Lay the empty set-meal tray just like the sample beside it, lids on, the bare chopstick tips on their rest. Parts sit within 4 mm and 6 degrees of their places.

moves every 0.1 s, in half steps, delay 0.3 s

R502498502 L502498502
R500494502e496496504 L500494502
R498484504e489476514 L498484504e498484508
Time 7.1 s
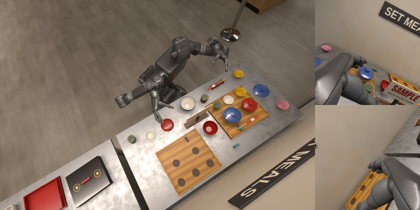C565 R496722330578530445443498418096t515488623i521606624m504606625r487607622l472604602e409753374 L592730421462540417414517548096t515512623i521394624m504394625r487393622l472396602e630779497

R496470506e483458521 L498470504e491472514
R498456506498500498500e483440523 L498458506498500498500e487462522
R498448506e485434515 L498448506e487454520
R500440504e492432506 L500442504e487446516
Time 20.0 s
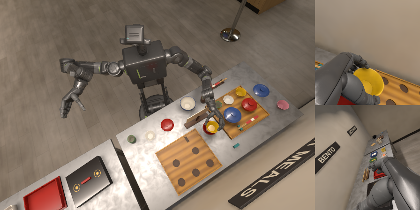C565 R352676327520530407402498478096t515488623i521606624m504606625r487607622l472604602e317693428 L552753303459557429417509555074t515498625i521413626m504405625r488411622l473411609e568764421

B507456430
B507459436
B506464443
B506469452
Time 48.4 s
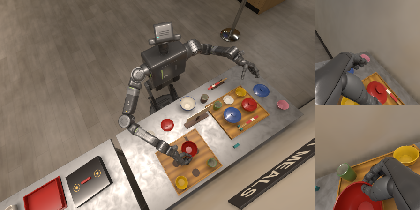C565 R525775264583554517510516402000t515540624i521553625m504554625r488549621l473551610e421742329 L649741403508550414400500490096t515510624i521397625m504397625r487396622l472398603e587763498

R432542447498518500500
R451542462500512500500
R473532479500508500500
R488516490
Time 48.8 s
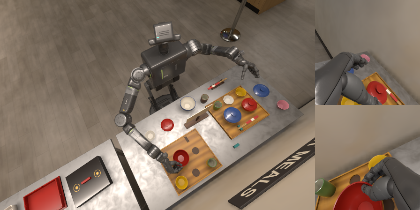C565 R509780250584554505497515401000t515540624i521553625m504554625r488549621l473551610e418742331 L649741403508550414400500490096t515510624i521397625m504397625r487396622l472398603e587763498

hold
hold
hold
hold
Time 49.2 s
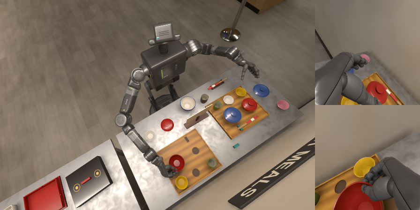C565 R505784247584554502493515401000t515540624i521553625m504554625r488549621l473551610e418743331 L649741402508550414400500490096t515510624i521397625m504397625r487396622l472398603e587763498

hold
R502498500
hold
R502498502
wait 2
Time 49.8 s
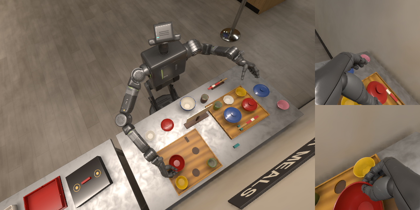C565 R506784247584554502493515401000t515540624i521553625m504554625r488549621l473551610e418743331 L649741402508550414400500490096t515510624i521397625m504397625r487396622l472398603e587763498

hold
R496502500502500502500
R494508498504500506500t503518493m501493496
R494514498
R498516500
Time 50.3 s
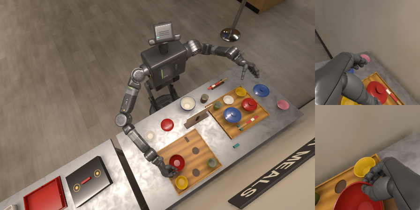C565 R505785248584555503493515401000t515540624i521553625m504554625r488549621l473551610e418743331 L649741402508550414400500490096t515510624i521397625m504397625r487396622l472398603e587763498

R500516502
R500512500
hold
hold
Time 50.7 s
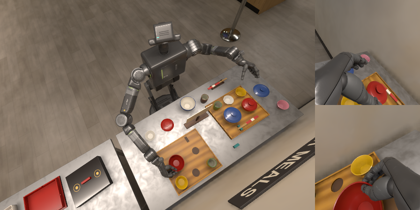C565 R505788248583556503493516402000t516540624i521553625m505554625r488549621l473551610e419744331 L649741402508550414400500490096t515510624i521397625m504397625r487396622l472398603e587763498

hold
Rt501509496i500495498m500496498
Rt499500500i500499500m500499500r500501500
Rt500499500i500501500m500501500l500501500
Rt500499500i500502500m500502500r500502500l500502500
Rt500499500i500503500m500503500r500503500l500503500
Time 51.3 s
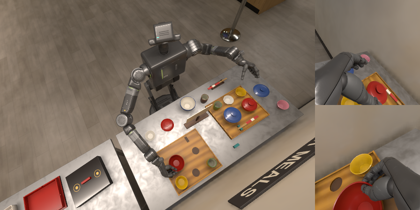C565 R505789248583556503493516402000t516539624i521553625m505554625r488549621l473551610e419744331 L649741403508550414400500490096t515510624i521397625m504397625r487396622l472398603e587763498

Rt500498500i500503500m500503500r500503500l500504500
Rt500491500i500509500m500508500r500511500l500511500
Rt500487500i500513500m500512500r500515500l499515500
Rt500490500r500512500l500510500
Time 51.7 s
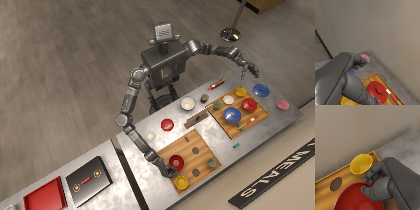C565 R505789248583556503493516402005t516537624i521556625m505557625r488552621l473554610e419744331 L649741403508550414400500490096t515510624i521397625m504397625r487396622l472398603e587763498

R500500500m499506500r500509500l500508500
Rl500505500
hold
R500486500
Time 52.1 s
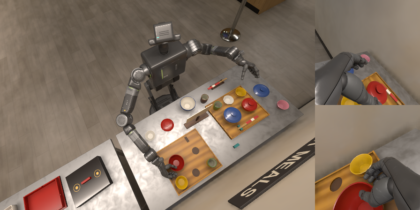C565 R505789248583556503493516402029t515525624i521569625m504569625r488568621l473569610e419744331 L649741403508550414400500490096t515510624i521397625m504397625r487396622l472398603e587763498

R500462500
R498430508
R497406520500498500500
R496400542502494500500
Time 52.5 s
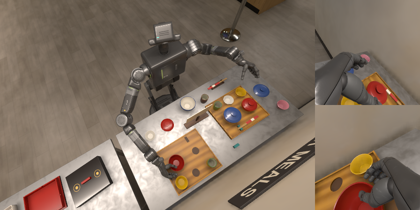C565 R505786248583556503493516402030t516525624i521569625m504569625r488569621l472571610e418743331 L649741402508550414400500490096t515510624i521397625m504397625r487396622l472398603e587763498

R495410566502490500500
R495430586504488502500
R494446600504488502500
R496458608506486502500
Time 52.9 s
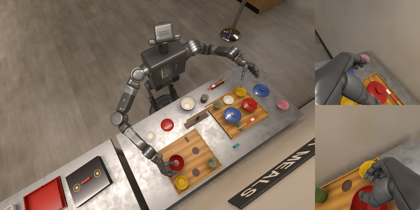C565 R504768255583556506496517402030t516525624i521569625m504569625r488569621l472571610e410736332 L649741402508550414400500490096t515510624i521397625m504397625r487396622l472398603e587763498

R500464610506486502500
R504464610506484502500
R508466610506484502500
R512466611506484502500
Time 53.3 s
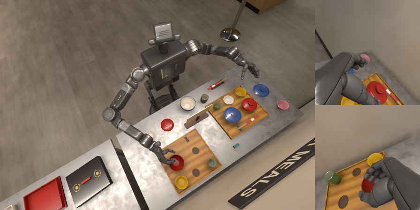C565 R503759276581557514503520402030t516525624i521569625m504569625r488569621l472571610e398729337 L649741403508550414400500490096t515510624i521397625m504397625r487396622l472398603e587763498

R518466609506484502500
R526464607506484502500
R532462605506484502500
R538462602506484502500
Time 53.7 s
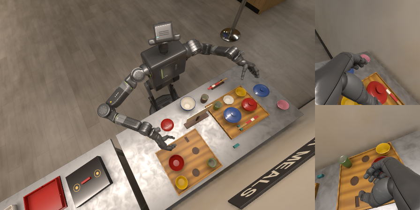C565 R505752298578558524512523403030t516525624i521569625m504569625r488569621l472571610e392724342 L649741403508550414400500490096t515510624i521397625m504397625r487396622l472398603e587763498

R544464600506484504500
R550464596504484504500
R556464596504484504500
R562468593506484502500
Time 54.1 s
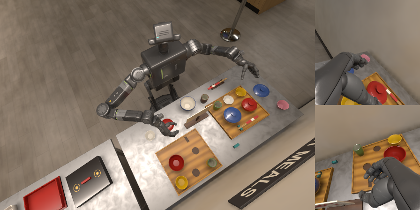C565 R511745319574559533521526406030t516525624i521569625m504569625r488569621l472571610e394724340 L649741403508550414400500490096t515510624i521397625m504397625r487396622l472398603e587763498

R568472591506484504500e592514444
R571486589504486504500
R573502585504486504500
R571530579504486502500
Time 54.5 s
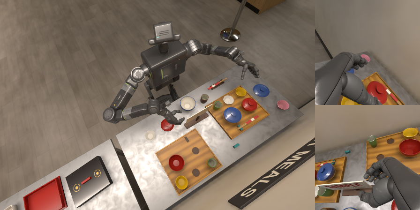C565 R523739338568559543530530410030t516525624i521569625m504569625r488569621l472571610e408728330 L649741403508550414400500490096t515510624i521397625m504397625r487396622l472398603e587763498

R565556571504488502500
R552580556504490502500
R538594542502492502500
R529604531
